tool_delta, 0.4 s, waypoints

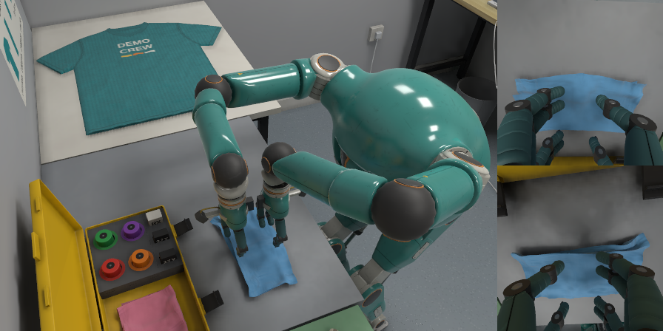R -31 856 625, 3 100 0, -33 1 94, 46, tips 0 -32 145, 12 31 147, -12 31 147. L 54 856 653, -3 100 -2, 34 -1 -94, 46, tips 0 32 146, 12 -30 146, -12 -31 147. Base. Camera 1689, 0 70 72, 100 0 0

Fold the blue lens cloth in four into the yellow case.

R495499530500498499501t500500501i500500500m500500500 L489498530501498498500t500500500i500500500m500500500 B500500500
